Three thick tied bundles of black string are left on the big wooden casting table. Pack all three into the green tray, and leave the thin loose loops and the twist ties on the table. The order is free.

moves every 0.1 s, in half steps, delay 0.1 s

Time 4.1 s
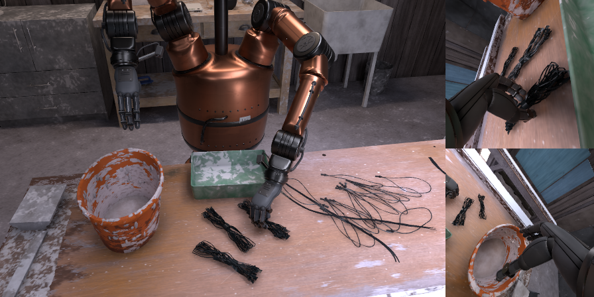C534 R451605446501600501513501401081t513490603i518589604m503590605r489590602e438514533 L530675424508599489569503572026t512487605i517445606m504451606r490450602e571587503

Lt500493500i500508500m500506500r500505500
Lt500493500i500508500m500506500r500505500
Lt500492500i500509499m500506500r500506500
Lt500491499i500510498m500507499r500506500
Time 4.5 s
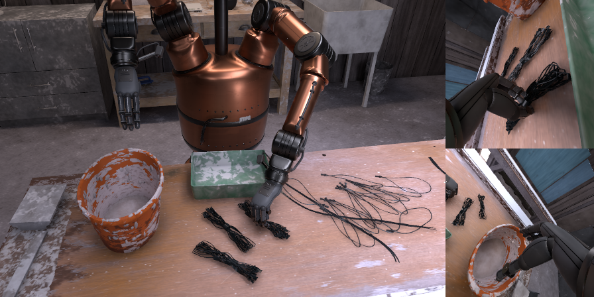C534 R451604446501600501513501401081t513490603i518589604m503590605r489590602e438514533 L530675423508599488569503572016t512483605i518452607m503456607r490456603e572587503

Lt500495499i500509498m500502499r500505500
Li500508498
Lt501486498m500505498
Lt502478495i499509496m501508497
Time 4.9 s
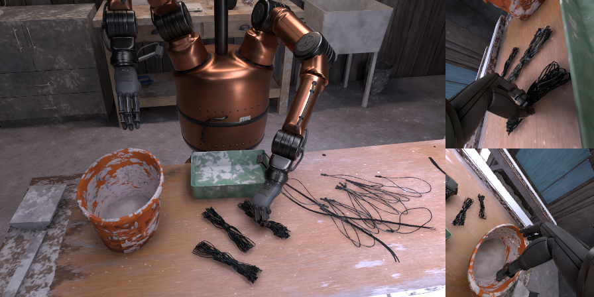C534 R451605446501600501513501401081t513490603i518589604m503590605r489590602e438514533 L530675424508599488569503572015t512484605i518457606m503456606r490461602e571587503

Lt503471492i498512494m501510495
Li498513494m501510495
L502502501
L502492501
